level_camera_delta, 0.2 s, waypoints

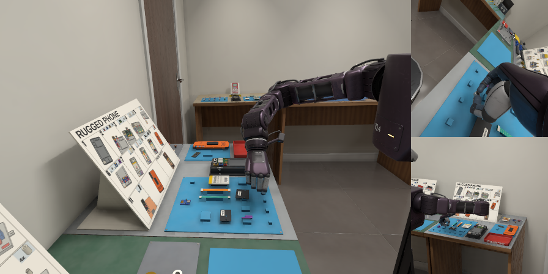R 142 372 593, 0 100 0, -9 0 -100, 2, tips 14 28 90, 16 46 92, 5 37 59, -8 35 52, -18 33 47. Base. Camera 411, -1 32 95, 100 4 0

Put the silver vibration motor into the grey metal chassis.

R499500558500500500498t500501499i500498499m500500500r500500500l500500500 B500500500
